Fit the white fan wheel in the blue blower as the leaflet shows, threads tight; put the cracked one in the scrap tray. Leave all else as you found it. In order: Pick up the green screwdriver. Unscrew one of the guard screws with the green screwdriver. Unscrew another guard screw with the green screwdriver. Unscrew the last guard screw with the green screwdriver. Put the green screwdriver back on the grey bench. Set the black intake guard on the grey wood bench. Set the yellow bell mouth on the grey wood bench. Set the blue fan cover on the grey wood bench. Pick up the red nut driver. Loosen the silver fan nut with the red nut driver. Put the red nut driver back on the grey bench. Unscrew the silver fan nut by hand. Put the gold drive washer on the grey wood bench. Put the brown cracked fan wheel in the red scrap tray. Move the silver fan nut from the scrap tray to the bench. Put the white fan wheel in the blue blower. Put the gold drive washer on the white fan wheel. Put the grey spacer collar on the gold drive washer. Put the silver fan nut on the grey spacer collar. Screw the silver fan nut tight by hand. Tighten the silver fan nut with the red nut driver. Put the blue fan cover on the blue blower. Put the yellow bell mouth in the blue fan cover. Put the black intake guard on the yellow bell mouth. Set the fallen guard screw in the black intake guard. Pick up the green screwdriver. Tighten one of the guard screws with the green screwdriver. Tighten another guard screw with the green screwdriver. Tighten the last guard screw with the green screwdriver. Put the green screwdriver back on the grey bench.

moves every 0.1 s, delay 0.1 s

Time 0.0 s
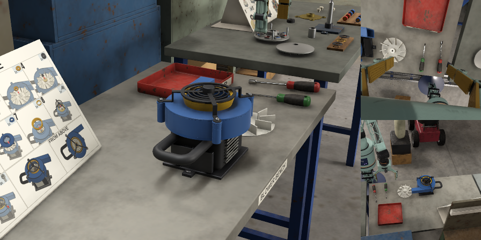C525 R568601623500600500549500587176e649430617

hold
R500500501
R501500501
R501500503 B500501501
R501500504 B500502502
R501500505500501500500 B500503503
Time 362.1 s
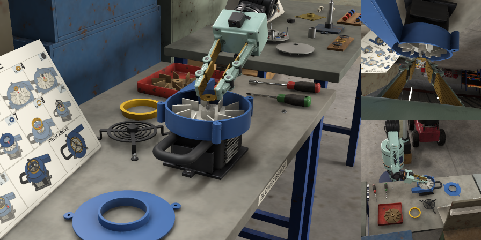C525 R519615535458542420589500454037e586468584

R500506500
R500505500
R500506500
R500506500
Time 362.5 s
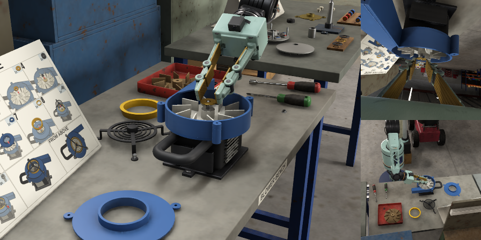C525 R518618535458542419589500454037e584470585

R500506500
R500506500
R501506500
R501504500
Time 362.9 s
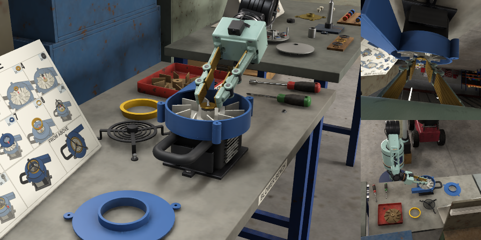C525 R518620535458542419589500454036e583472586

hold
hold
R500500500500500499511
hold
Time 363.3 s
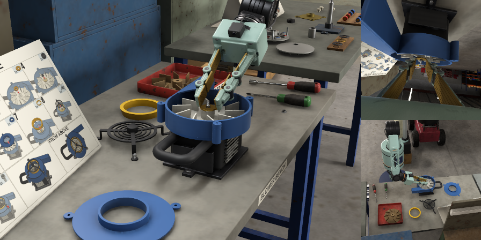C525 R519621535458542420589500454036e582473586

hold
hold
R500496501
R500482502501499500500
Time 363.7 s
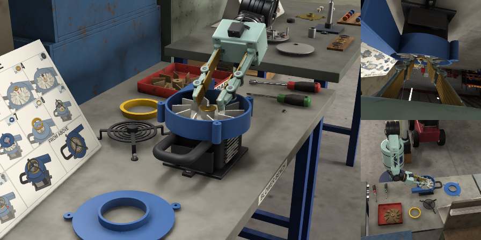C525 R519621535458542419589499454048e582472586

R501472510503498500480
R503476528508495498500
R504489546513492497500
R504498555515490496500
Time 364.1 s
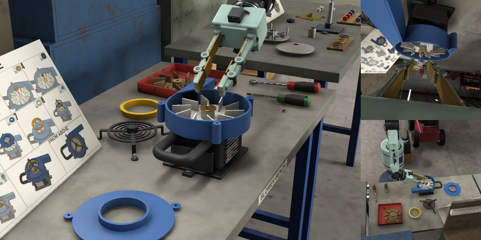C525 R519613540461547421590501456046e590464584

R504501555516489496500
R504503556516489496500
R504502556517489496500
R504503556517490496500
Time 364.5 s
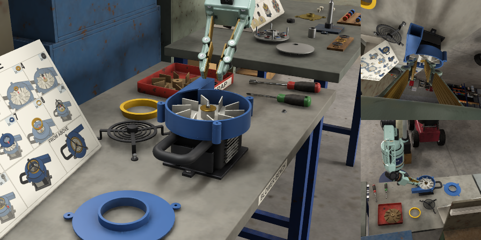C525 R522612563475564427596504471028e596460587

R504502556518490496500
R504503556518490496500
R504503555518490496500
R504506555517490496500
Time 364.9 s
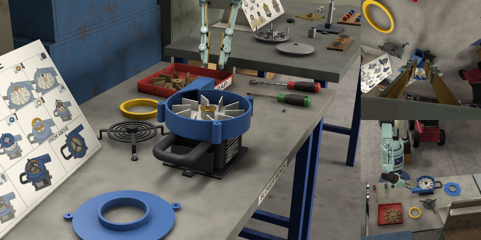C525 R524613586489580440599503486028e599459589

R504510555517490497500
R504514555516491498500
R504517554516492500500
R504520553515492501500
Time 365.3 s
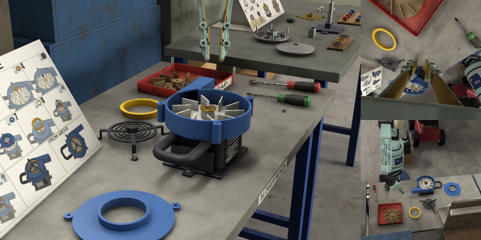C525 R526616608499590457600501500028e598462592

R504521552515492501500
R504522553515492501500
R504522552515492502500
R504523552515492502500
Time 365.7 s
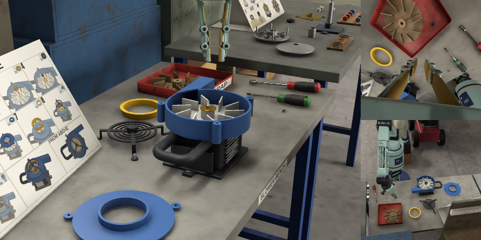C525 R528624630501596473599502511028e597466597

R504522551515492502500
R504523551515492502500
R503524545514493501500
R502525531510496501500
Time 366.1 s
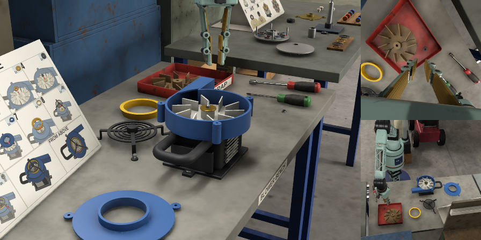C525 R531633651501600490597501523028e596470602

R501523515507498501500
R501514505
R500505501
hold
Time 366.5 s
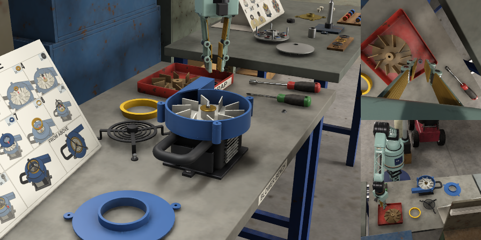C525 R531642660500600499596500527028e594474606

hold
hold
hold
hold
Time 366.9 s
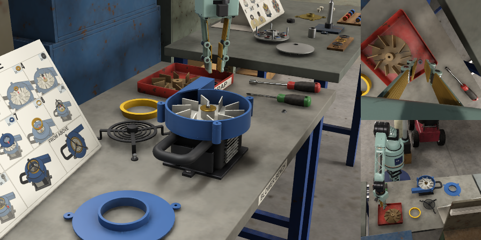C525 R531642660500600500596500527028e594474605

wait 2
R500511500
R500522500
R499526500
R500521500
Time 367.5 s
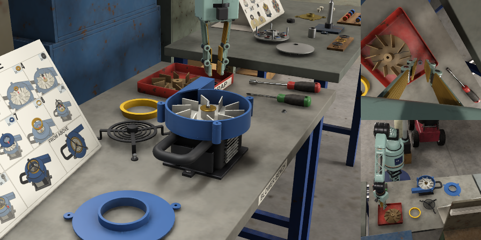C525 R531646660500600500596500527028e593476606

R500513500
R500510500
R500505500
hold
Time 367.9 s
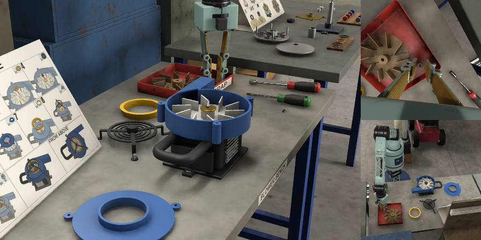C525 R531653660500600500596500527028e591480608

hold
hold
R500501500500500500490
R500501500500500500490
R500501500500500500490
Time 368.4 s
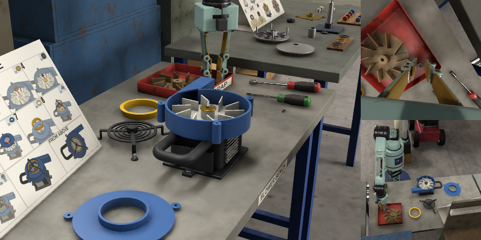C525 R531653660500600500596500527027e591480608

R500501500500500500493
hold
hold
R500501500500500500492
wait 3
R500499500
R500496500
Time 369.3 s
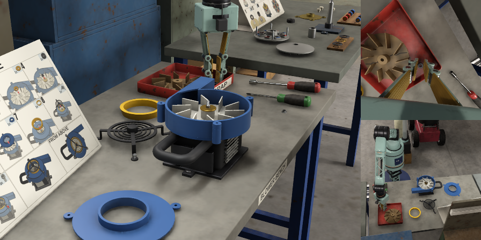C525 R531653660500600500596500527019e591480608

R500487500
R500480500
R500480500
R499485498
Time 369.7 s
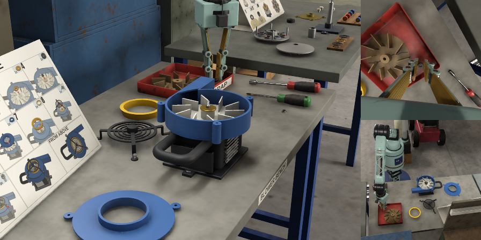C525 R531648660500600500596500527019e592477607

R498483486
R497477471
R496473457500500499500
R495476450
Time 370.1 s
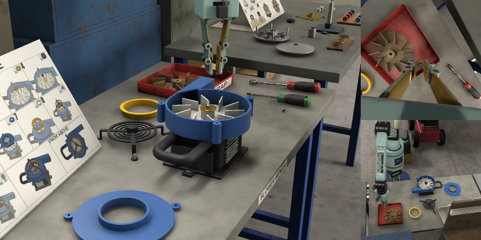C525 R531641654499600500596501526019e594471601

R494478446
R494478446
R495478446
R495478446
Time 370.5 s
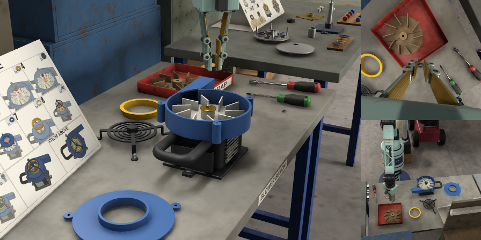C525 R528631633500600502596500527019e595461586

R495477446
R494478446
R495479445
R494481445
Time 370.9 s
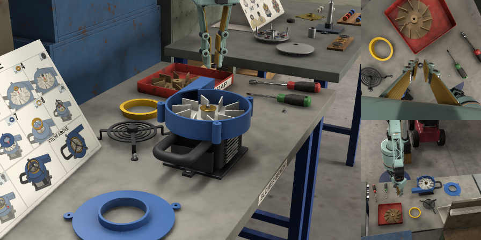C525 R525622611500600502596500527019e597452571

R494485444
R493489443
R494493442
R494494441
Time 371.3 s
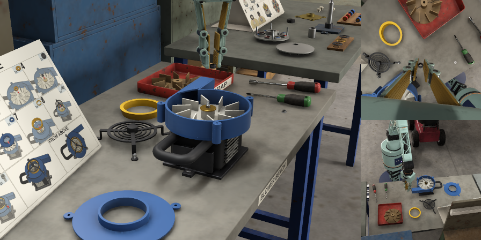C525 R522615588500600501596499526019e599446557

R494494442
R494495442
R494495441
R493495441
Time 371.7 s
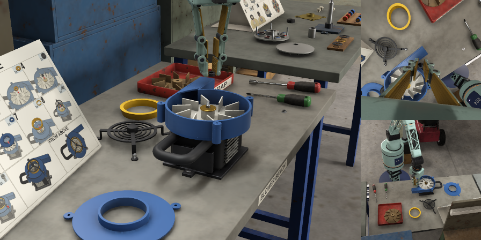C525 R520613564500600501596499527019e599443544

R493495442
R494497445
R496507459
R497516477
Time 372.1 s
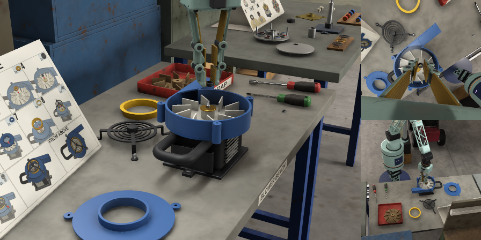C525 R517610540501600502596499527019e599442531

R498515491
hold
R500500500
hold
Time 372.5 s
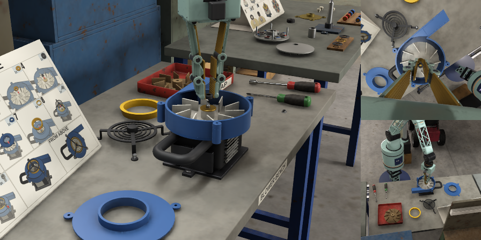C525 R516615534501600500596499527019e596444529

hold
hold
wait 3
R500501500
R500502500
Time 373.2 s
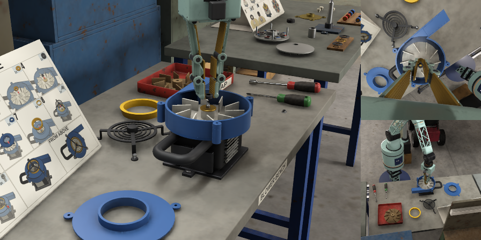C525 R516615534501600500596500527019e596444529

R500503500
R500505500
R500506500
R500506500
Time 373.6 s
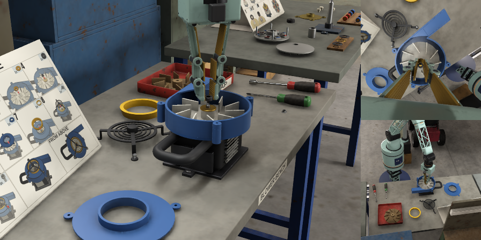C525 R516617534501600500596499527019e595445529

R500505500
R500506500
R500506500
R500506500
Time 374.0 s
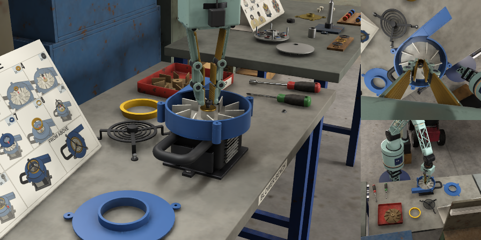C525 R516619534501600500596499527019e593446529

R500505500
R500506500
hold
R501501500500500501500
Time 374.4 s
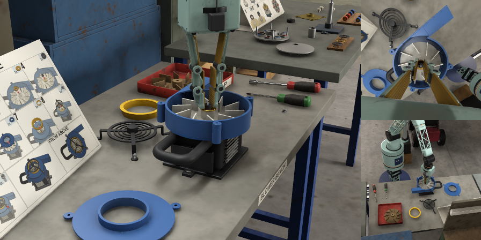C525 R516621534501600500596499527019e592447529

R500500500500500500500
hold
hold
hold
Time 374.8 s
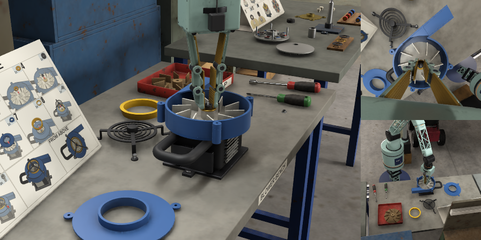C525 R516621534501600500596499527019e592447529

hold
hold
R500500500500500500510
R500500500500500500508
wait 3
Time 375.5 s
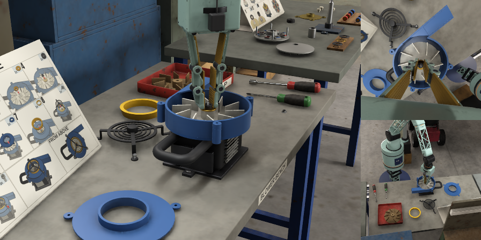C525 R516621534501600500596500527019e592447529

hold
hold
hold
R500496500
R500487500
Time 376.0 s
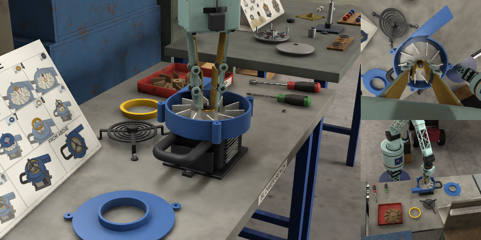C525 R516621534501600500596500527027e592447529

R504479504500497500500
R513480514500489500500
R522486525500481500500
R529494534500475500500
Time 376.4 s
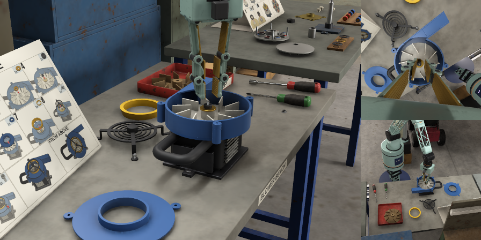C525 R518614536500600500594500533027e597443530

R534498539500471500500
R535501541500470499500
R535501541501470499500
R535503541501469499500
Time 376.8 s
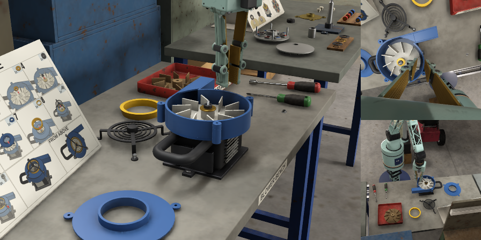C525 R532613551499600499574501567027e607438538

R536506541501470499500
R534514539502471499500
R532520537502472499500
R531524536502473498500
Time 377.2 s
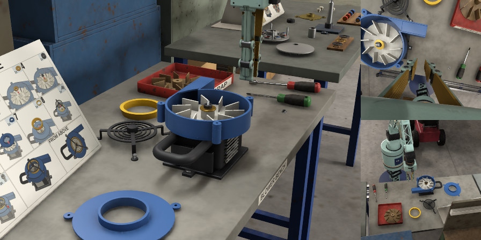C525 R546616568499600498539502592027e613435547

R531526537502473498500
R531527536502473499500
R531526535502474500500
R531527535502474499500
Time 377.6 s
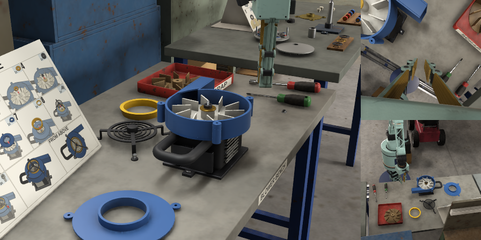C525 R559626582499600498500502600027e612439559

R530527535502474499500
R530527535502474499500
R528526531502477499500
R519525521502485499500
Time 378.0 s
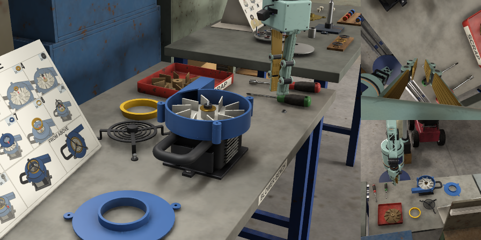C525 R573637597499600498463501593027e611444573

R509520511502492499500
R502511504
hold
hold
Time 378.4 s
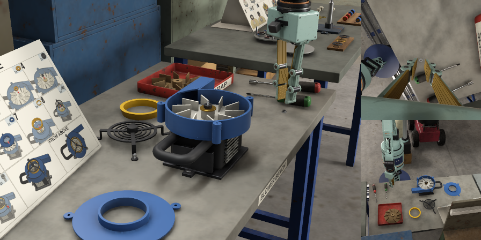C525 R578645603500600499449501586027e608449581

hold
hold
hold
hold
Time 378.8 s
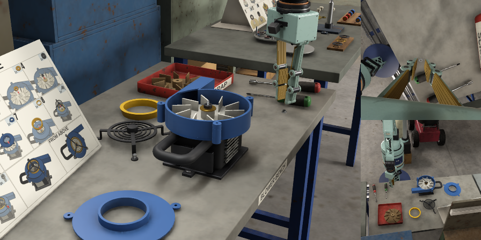C525 R578645603500600500449500586027e608449581

hold
hold
R500510500500500500487
R500520500
R500521500
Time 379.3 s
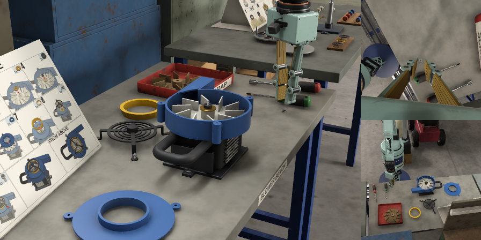C525 R578646602500600500449500586027e607450581

R500513499
R500507499
R500507500
hold
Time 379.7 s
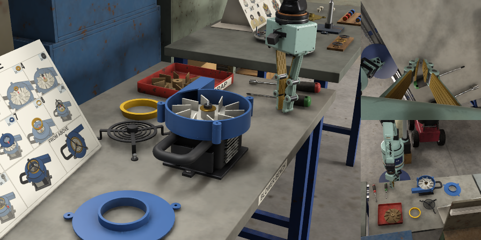C525 R578653602501600500449500586014e602454585

R500501500
hold
R500500500500500500493
hold
hold
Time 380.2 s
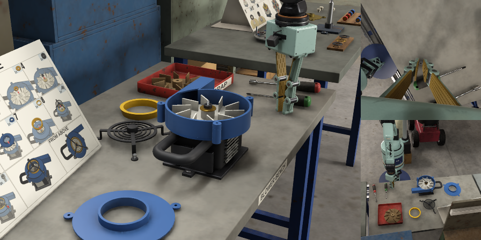C525 R578654602500600500449500586014e602455585

hold
hold
hold
R500501500500500500497
R500500500500500500497
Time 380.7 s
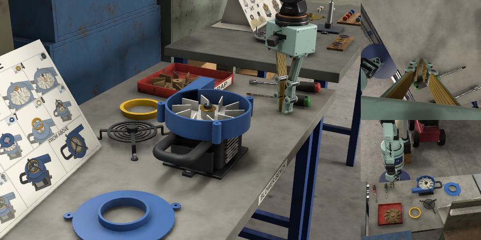C525 R578654602500600500449500586009e602455585

R500500500500500500497
R500500500500500500497
R500501500500500500497
R500500500500500500497
R500500500500500500497
R500500500500500500497
R500498500500500500497
R500495500500500500497
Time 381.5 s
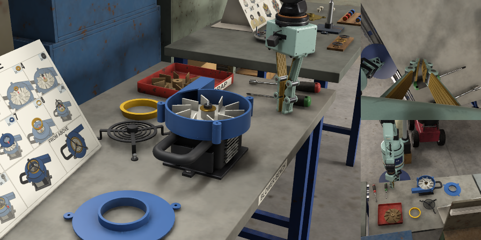C525 R578654602500600500449500586009e602455585

R500492500500500500497
R496489495500495500497
R488484485500486500497
R480477475500477500497
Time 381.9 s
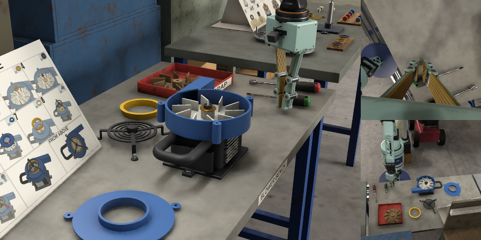C525 R577650601500600500445500584009e604453583

R474472469500471500497
R472470467499468500497
R470469466499467500500
R471469465498467500500
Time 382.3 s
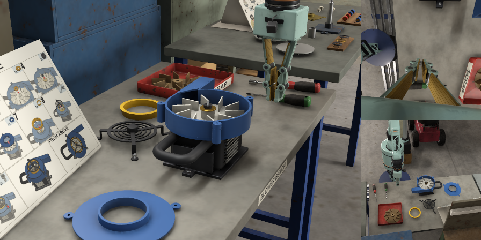C525 R566638589501600501416500554009e605446569

R471469464498467500500
R471469465498467500500
R471470465498468500500
R471471465498468500500
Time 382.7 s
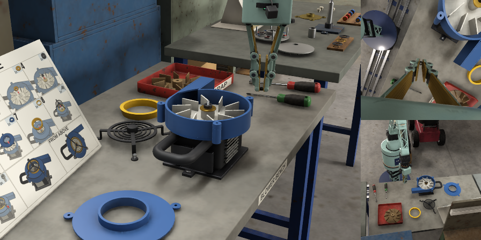C525 R554625574501600502400501509009e608439554

R470474465498467501500
R470479465498466501500
R470486464498466500500
R470491464498467500500
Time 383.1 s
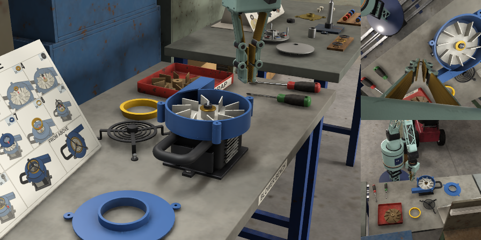C525 R541615560501600502407501462009e610436543

R470494465498467500500
R470494465498467501500
R470495465498467501497
R471495464498467501497
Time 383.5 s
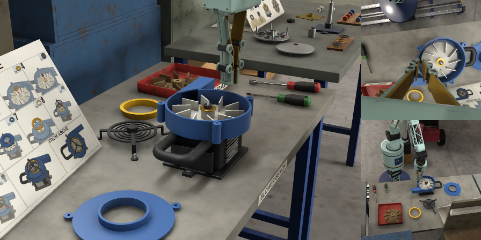C525 R529612546501600502436502424009e605438535

R470496465498467501497
R476502471498473501497
R485513482498483501497
R493517492498492501500
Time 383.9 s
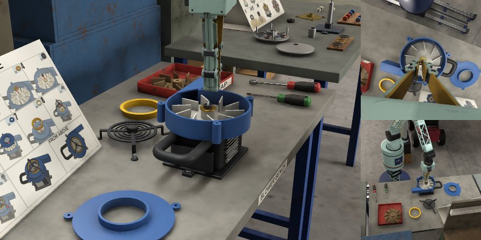C525 R518611533501600501473502404009e600441528

R497511498
R500502500499500501497
R501500501500501501497
hold
